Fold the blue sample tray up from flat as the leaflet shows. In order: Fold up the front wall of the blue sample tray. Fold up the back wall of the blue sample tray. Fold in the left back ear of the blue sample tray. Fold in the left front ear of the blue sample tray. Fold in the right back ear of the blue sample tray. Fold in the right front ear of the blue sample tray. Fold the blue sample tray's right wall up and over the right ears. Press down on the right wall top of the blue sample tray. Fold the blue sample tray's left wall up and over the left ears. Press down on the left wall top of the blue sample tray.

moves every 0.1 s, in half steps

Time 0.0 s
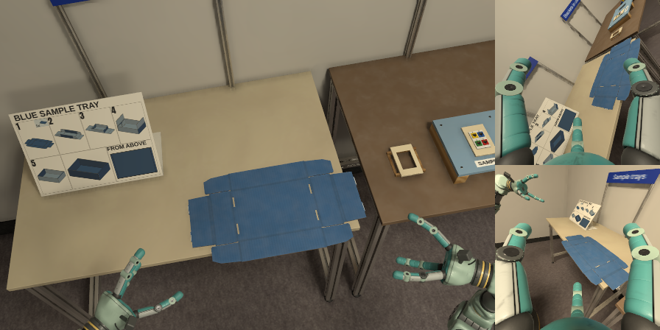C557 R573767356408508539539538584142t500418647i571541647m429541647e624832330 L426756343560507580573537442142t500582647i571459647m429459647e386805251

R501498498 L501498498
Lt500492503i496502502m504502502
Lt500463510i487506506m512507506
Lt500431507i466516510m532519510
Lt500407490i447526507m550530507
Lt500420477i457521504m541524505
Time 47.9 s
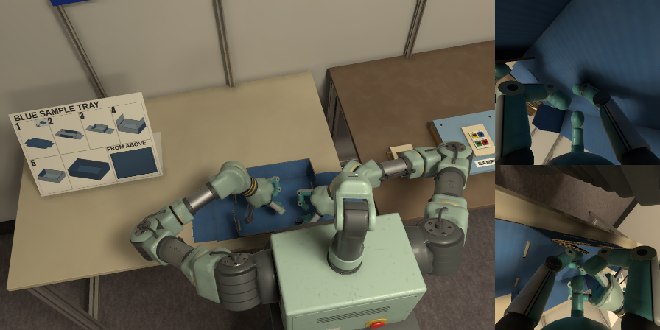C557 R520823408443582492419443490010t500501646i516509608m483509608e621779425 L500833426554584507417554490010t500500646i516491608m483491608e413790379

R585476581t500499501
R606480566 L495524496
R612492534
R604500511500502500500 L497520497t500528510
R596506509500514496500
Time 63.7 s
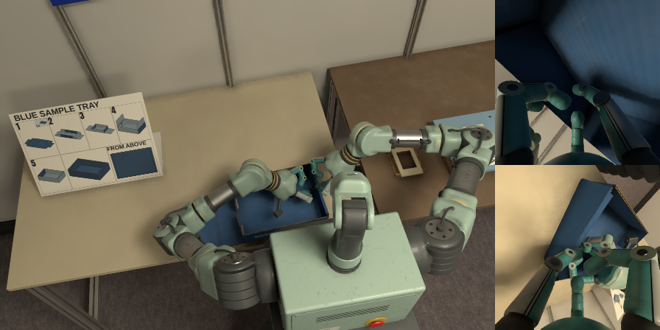C557 R532816431448585489417447483010t500502646i516509608m483509608e632764425 L523830434568572514430570485010t500500647i516491608m483491608e426799385

R505532498
Rt500496502
R502516496t500493504
Rt500492505
hold
Rt500490506
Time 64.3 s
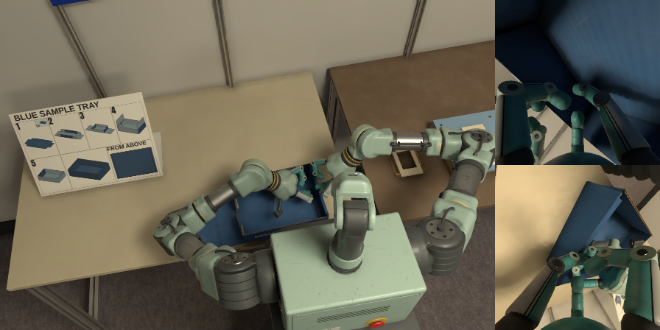C557 R533819431448585489417447483016t500510640i516509608m483509608e632766424 L523830434568572514429569486010t500500647i516491608m483491608e426799385

Rt500486508
Rt500484509
Rt500485510
Rt500483510 L497498497
Rt500482511
Rt500481511
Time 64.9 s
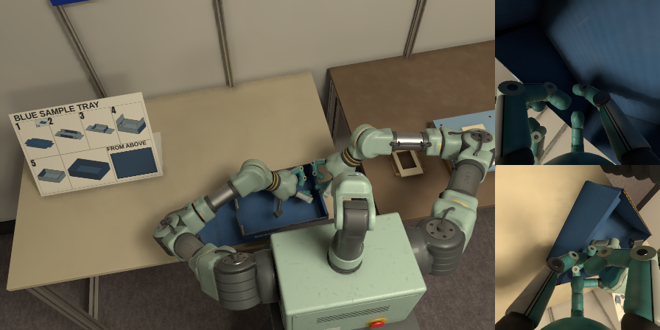C557 R533818431447584489417446483015t500509641i516509608m483509608e632766424 L523829434568572514430569486010t500500647i516491608m483491608e426799385

Rt500480511
Rt500479511
Rt500477511
Rt500476512
R497506497t500475512
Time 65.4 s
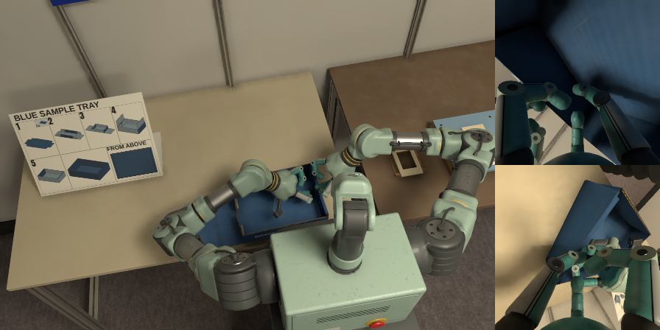C557 R533818431447584489418446483014t500507643i516509608m483509608e632766424 L523829434568572514430569486010t500500647i516491608m483491608e426799385

R487490494t500474512
R478474490t500473512 L489484495499496502500
R470458489t500474511 L469448486498490505500e471470501
R455458487t500477508 L442414477496484509500
R427472483 L420394467495480511500
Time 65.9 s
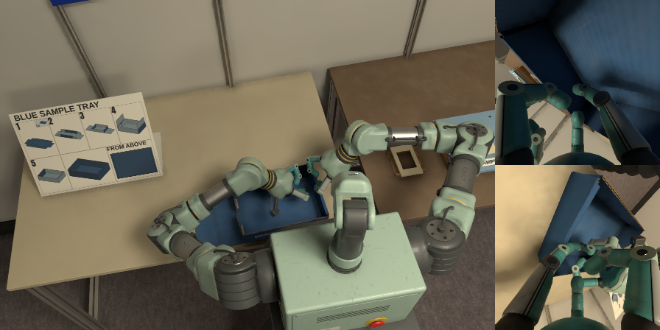C557 R528812430448585489417447483022t500481655i516509608m483509608e629762427 L518822432565574517429567481010t500500647i516491608m483491608e423795385

R402492479t500492501e404512541 L403400462494478513500
R386516476t500514495 L385424458492478514500
R389540475t500519493 L371450456492476514500
R401566476t500518493 L362474457492476514500
R416588477t500511495 L357486457494476515500
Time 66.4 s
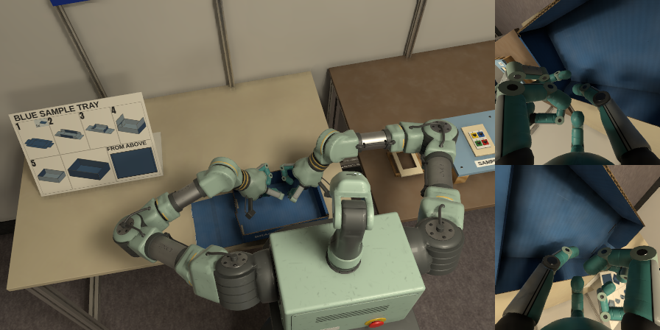C557 R508818426448585489417447483012t500496649i516509608m483509608e610767434 L494811425555580523427560467010t500500647i516491608m483491608e406779377

R432602477 L357492457494478515500
R445602480 L357496457494478515500
R465586485 L358496460492478514500
R482562490 L358502460492476514500
R495536496 L359512462494476515500
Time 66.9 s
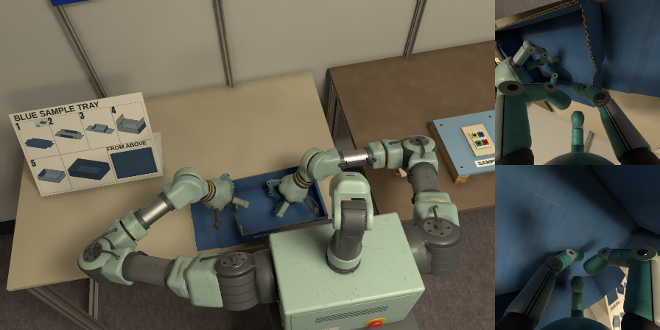C557 R499834424448585489417447483012t500505644i516509608m483509608e599780431 L466811418544586527428551453010t500500647i516491608m483491608e392766355

L361524463494476515500
L363540464494478515500
L364550467494476515500
L366558467494476515500
Rt500491506 L375568467494476515500
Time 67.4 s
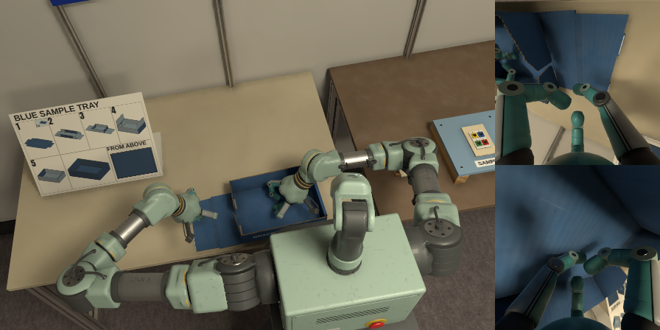C557 R499835424448585489417447482014t500508642i516509608m483509608e599781431 L440819412531590529432543440010t500500647i516491608m483491608e387756335

Rt500490506 L393584466493476516500
Rt500488507 L419588467494480515500
L449566476
Rt500486508 L476536485498492505500
Rt500485508
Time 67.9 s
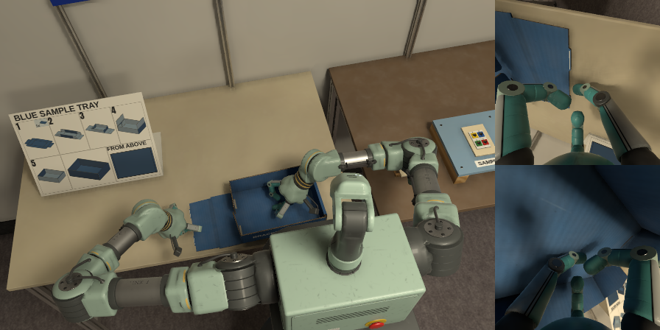C557 R499835424448585489417447482014t500508642i516509608m483509608e599781431 L427832407522593529436536432010t500500647i516491608m483491608e387753330

Rt500484509 L499502497
Rt500483509
Rt500482509
Rt500481510
Rt500479510
Rt500478511 L504498502
Rt500477511
Rt500476511
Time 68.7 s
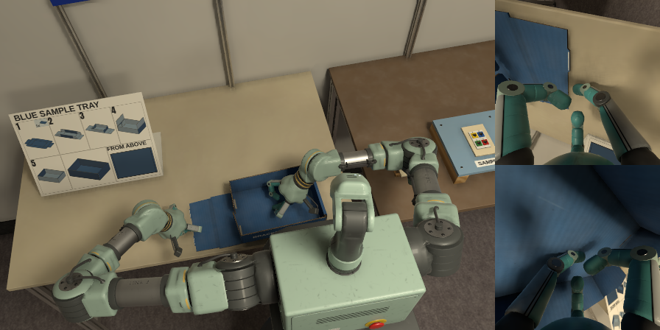C557 R499834424447584489418446483013t500505644i516509608m483509608e599781431 L427833407522593529437536432010t500500647i516491608m483491608e387754330

Rt500476511
Rt500475511
Rt500474511 L503496499
hold
Rt500473510
Rt500473511 L511504500500502500500
Rt500472511 L519512502
Rt500470511 L529514504
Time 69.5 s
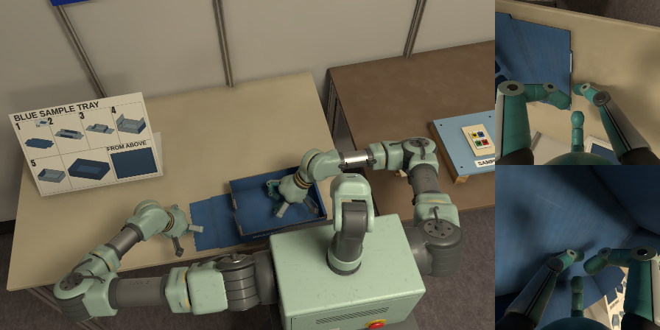C557 R498834424447584489418446483012t500504645i516509608m483509608e599781431 L428833407522593529436536432010t500499646i516491608m483491608e387754330

L531510505
Rt500469511 L531506505
Rt500469511 L525504502503502499500t500503502
Rt500469511 L526500500506502492500t500503502
Rt500469511 L522496499513502486500t500503502
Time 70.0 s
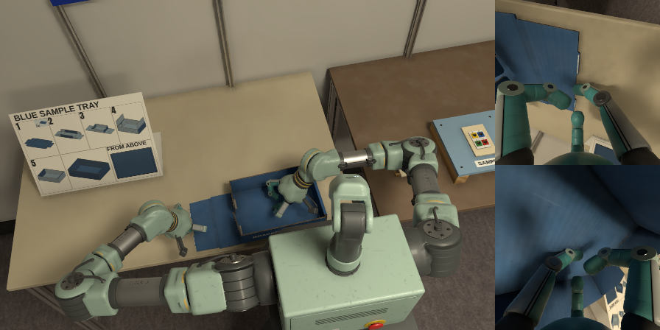C557 R498834424447584489418446482010t500502645i516509608m483509608e599781431 L430833408522592531436538433010t500500646i516491608m483491608e387756331

Rt500469511 L519492497514502482500
Rt500469511 L513488495517502481500
Rt500468511 L511488496514502484500
Lt500496499
Lt500494498
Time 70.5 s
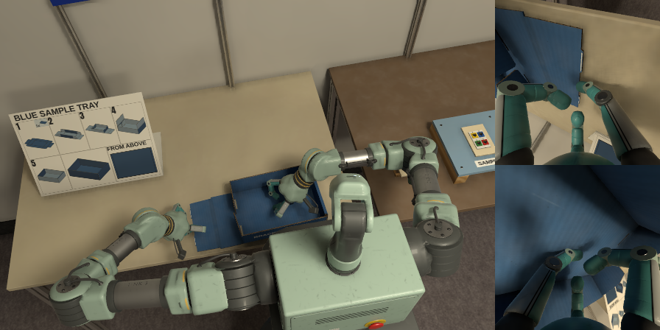C557 R499834424447584489418446483010t500501646i516509608m483509608e600781431 L431832408530587539439549437013t500506650i516491608m483491608e387752327

Rt500467511 Lt500493497
Lt500493497
Lt500493496
Lt500492496
L512484499498500499500t500491495
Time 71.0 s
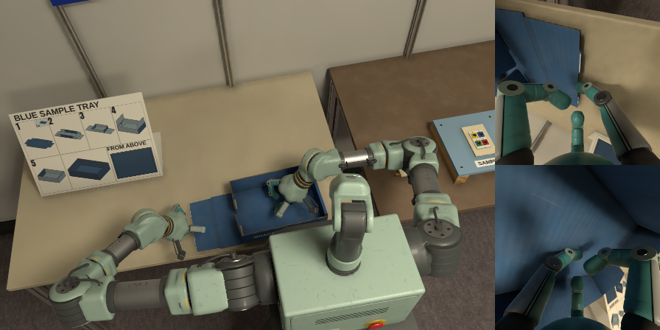C557 R498833424447584489418446482010t500501646i516509608m483509608e600781431 L431831408531587539440549437012t500504649i516491608m483491608e387751327

L515468500495500502500t500491495
L521448503490500507500t500490494
L528434506486500511500
L542420510481500514500t500492495
L553412512478500516500
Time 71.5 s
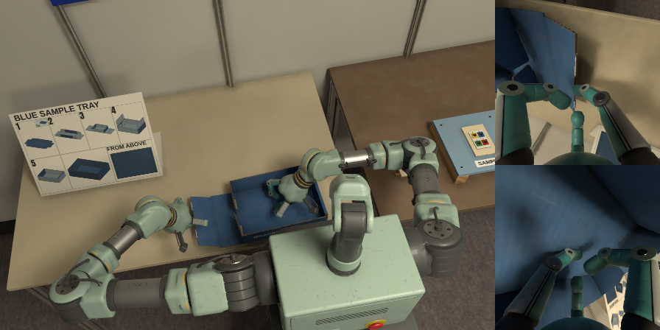C557 R498833424447584489418446482010t500501646i516509608m483509608e600781431 L434821408525591532437540434011t500498645i516491608m483491608e387751329

L563414516476500520500
L569424517475500522500t500496498
L571440518477500523500
L571454518480500522500t500499500
R505520498t500467511 L573472519484500517500
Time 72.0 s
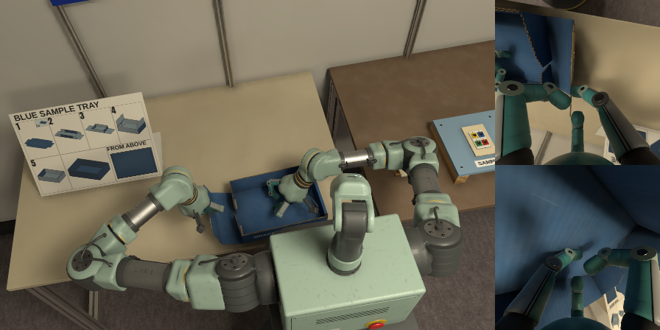C557 R498833424447584489418446483010t500501646i516509608m483509608e600781431 L446809411512598518434522428013t500495644i516491608m483491608e389760349

R505518498 L573486519490500513500t500501501
R505516498 L574492515498500504500t500502501
R505516498 L575494513507502494500t500502501
R505514498 L579494513518502484500t500502501
R507514499 L582494512526502476500
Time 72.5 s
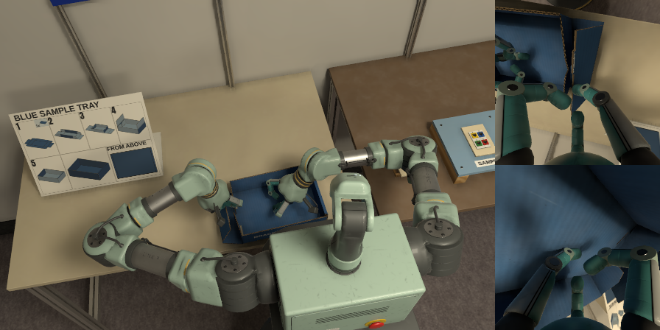C557 R498833424447584489418446482010t500499648i516509608m483509608e599781432 L460808414513597520433524429010t500499646i516491608m483491608e394763365

R507512499 L585498511528502471500t500501501
R507512499 L582502512527504468500
Rt500472508 L573510512523506468500
L561516511518506469500
Rt500474508 L541514507512506477500
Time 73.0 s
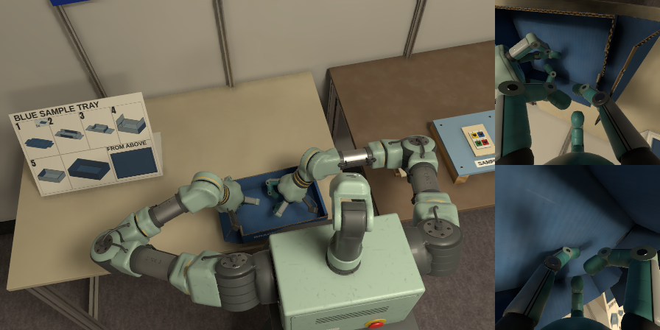C557 R498832424447584489418446482011t500497648i516509608m483509608e599780432 L474809416533588533439547436010t500499647i516491608m483491608e396772363

Rt500474508 L523510501t500501500
Rt500476508 L511502500
hold
Rt500477507
Rt500478507
Rt500479507 L500498500
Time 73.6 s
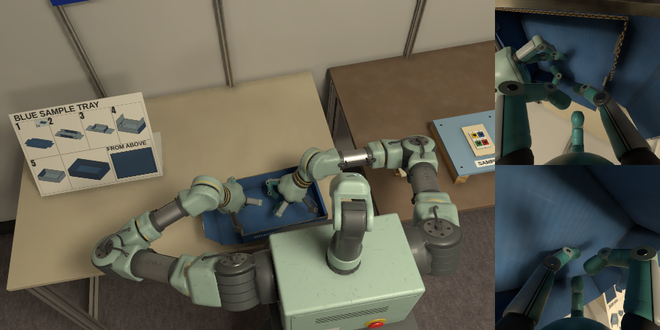C557 R498833424447584489418446482011t500497647i516509608m483509608e599780432 L476810417537586535440551438010t500500647i516491608m483491608e396775361

Rt500479507 L469494491505498498500
Rt500480508 L427488481509498495500
Rt500480508 L388482473514498493500
Rt500480508 L368478468515498491500
Rt500481508 L361478468517498490500
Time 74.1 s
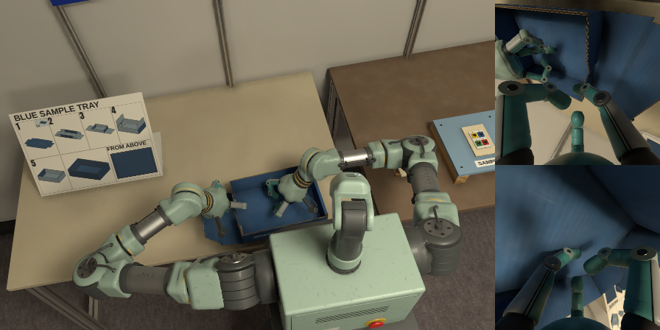C557 R498833424447584489418446482010t500498647i516509608m483509608e599780432 L463809414539583539442556440010t500500647i516491608m483491608e389765342

L361480468519498491500
Rt500482507 L364492471519498491500
L369506475519496491500
Rt500482507 L391530481516496494500
R507510499t500482507 L424554489512496499500
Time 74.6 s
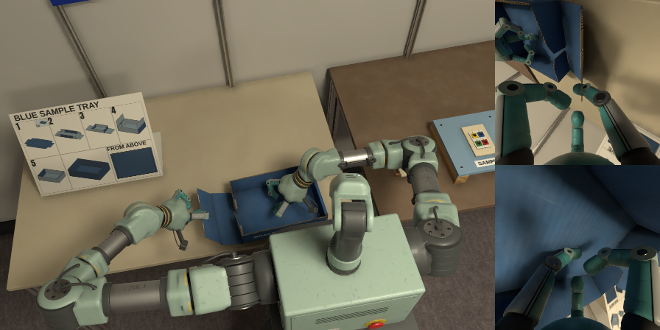C557 R498833424447584489418446482010t500499647i516509608m483509608e599780432 L438808408544576548447565446010t500500647i516491608m483491608e388737320

Rt500482507 L469564495
L513560501
Rt500483507 L531542505
L531522505
L516508503
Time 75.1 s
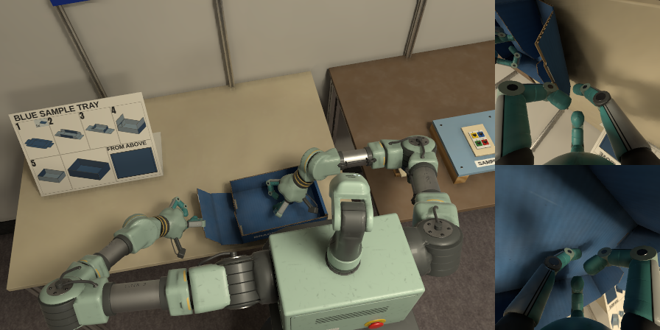C557 R498833424447584489417446482010t500499647i516509608m483509608e599780432 L436819409544574551448567447010t500500647i516491608m483491608e387741321

Rt500484507 L509502500
hold
hold
Rt500484506 L505496498
L515492500503500499500
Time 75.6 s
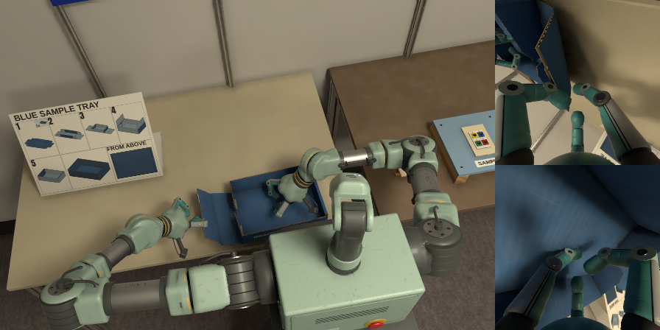C557 R498833424447584489417446482009t500500647i516509608m483509608e599780432 L437819409544574551448567447010t500500647i516491608m483491608e387742322

L529484504503500497500
L549472508507500494500
L565462511507500494500
Rt500484507 L581458514507500494500
L591460516503500497500
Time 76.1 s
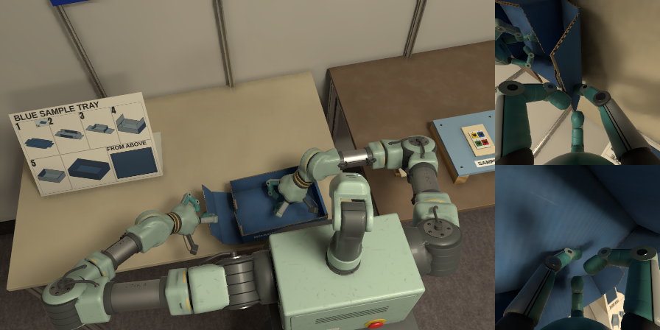C557 R498833424448584489417446482009t500500646i516509608m483509608e599780432 L447814411546571553450570449010t500500647i516491608m483491608e387744323

L599466519497500501500
Rt500485507 L600470522489502506500
L597476523480504511500e514614607
L593482523471506516500e528612641
L591494522467504520500
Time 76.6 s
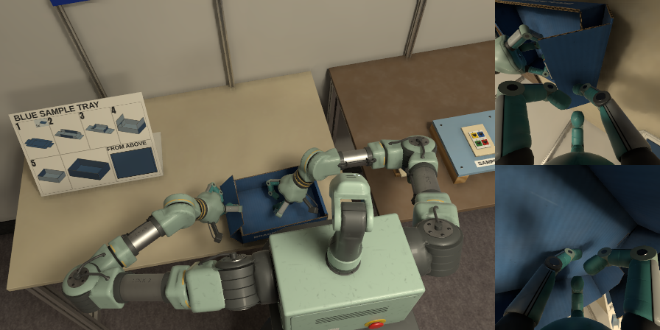C557 R498833424448584489417447482009t500500647i516509608m483509608e599780432 L465809414543578545446562444010t500500647i516491608m483491608e388762337

Rt500485506 L587504521470502524500
L566506514479502519500
hold
hold
hold
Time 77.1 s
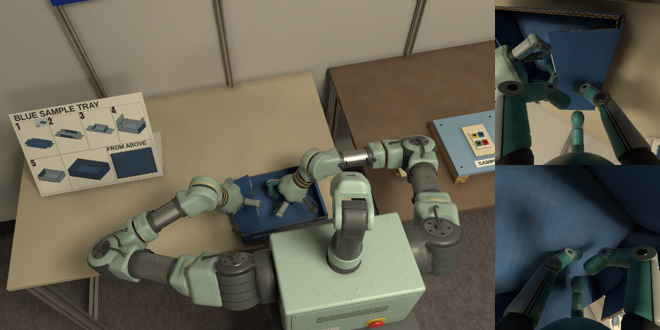C557 R498833424448584489417446482009t500500646i516509608m483509608e599780432 L474811416536587535440550438010t500500646i516491608m483491608e395772359

hold
hold
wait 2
L511508500501500498500t500501501
L514518502503500499500
L519528502
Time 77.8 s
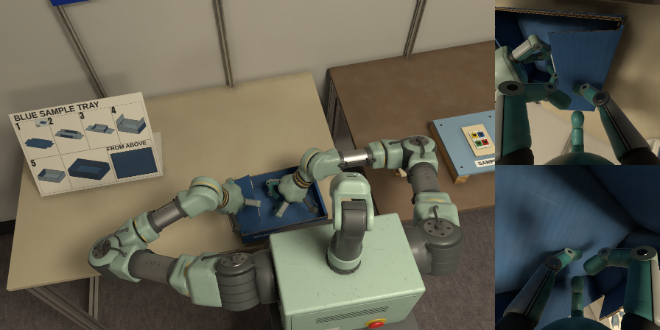C557 R498833424448584489417446482009t500500646i516509608m483509608e599780432 L475812416536586535440550438010t500499646i516491608m483491608e395773360

R503504497 L516532503504498500500
R493486495 L513526501
R485462495498498499500 Lt500502501
R490432502497486503500t500487506
R503406512495474507500t500491504
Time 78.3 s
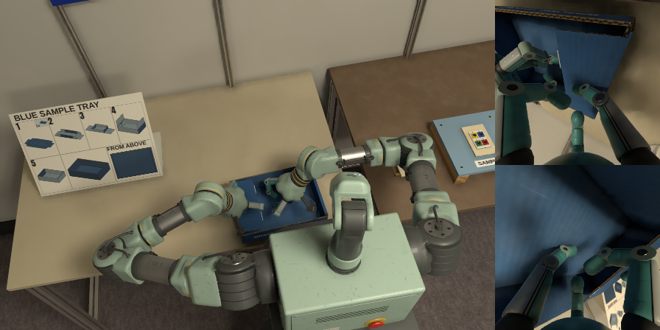C557 R497830423448585488417447482017t500488652i516509608m483509608e597778433 L477816417536586537441551438011t500498646i516491608m483491608e397777359

R505390524493464510500t500506498 Lt500503502
R492390527491458511500t500512495 Lt500504502
R457414529490456513500t500513494
R422446525490454513500t500508496 Lt500504502
R399484517490454513500
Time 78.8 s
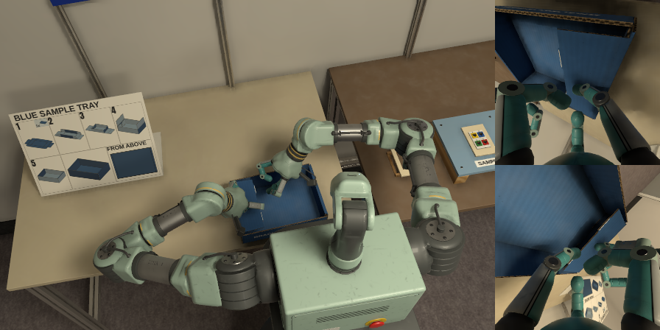C557 R492812428448580470428440465010t500499647i516509608m483509608e592767437 L477816417536586537441552438010t500499646i516491608m483491608e397777359

R394510508491456511500
R420530502493468510500 Lt500504502
R453538497 L500496496500502500500
R482534496 L490484489504510495500
R497522497 L476470481508518492500
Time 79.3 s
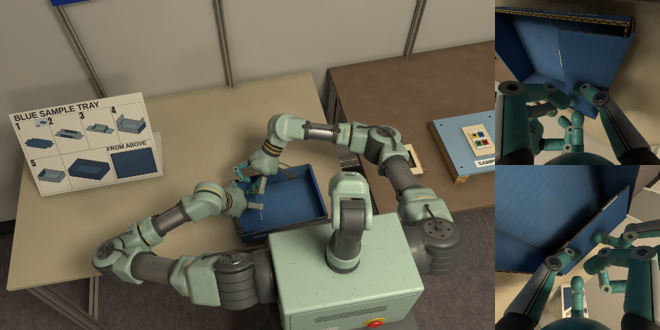C557 R478817429451575456440434454009t500500647i516509608m483509608e574773435 L476816417537585537440552439010t500500647i516491608m483491608e396776359

R501514498500504500500 L450468480512528492500
R502510496500510500500 L426474485514534497500t500499499
R502510496501522498500 L407496498512542499500t500497499
R504510495502532501500t500497502 L400520513506546501500
R506512492502540501500 L422544525503550499500t500498499
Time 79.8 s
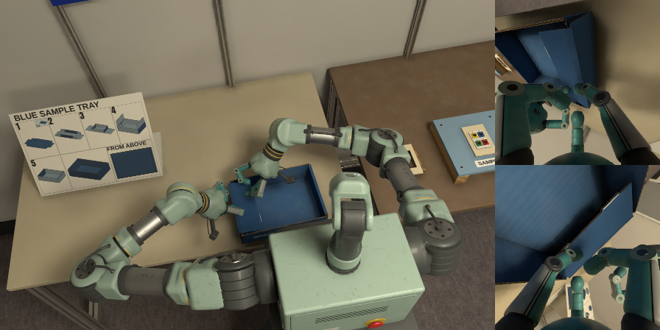C557 R478819429448576461436435459011t500502645i516509608m483509608e577775435 L463813415547582532430557457010t500501647i516491608m483491608e389765343

R506516487504544502500t500496502 L453556532499552497500
R503524479504546502500t500495503 L497552531497550497500
R499528473504544502500t500494503 L528536530496544498500
R498524475501532503500t500493504 L535518520498530499500
Rt500492504 L526506511499518502500
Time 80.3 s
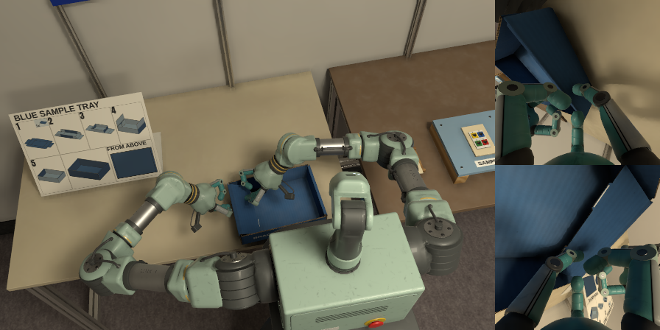C557 R477823427438576479428435477011t500503645i516509608m483509608e584778434 L461822420556581515421558479010t500500647i516491608m483491608e392772350

R500508489t500492505
Rt500492504
R502502496500502500500
hold
hold
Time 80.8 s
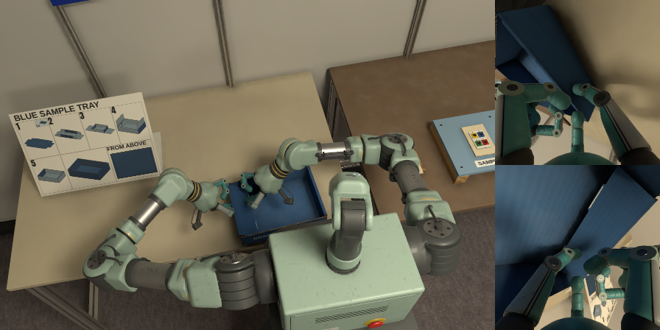C557 R477824426437575481428434480010t500499647i516509608m483509608e584779433 L462823421556582513420557482010t500500647i516491608m483491608e393773352

hold
R490516487501510503500t500496502 L507498499500502500500
R479530478501518507500 L509500500500506500500
R465532471500518511500t500497502 L514502502
R455524474497512512500 L519502502
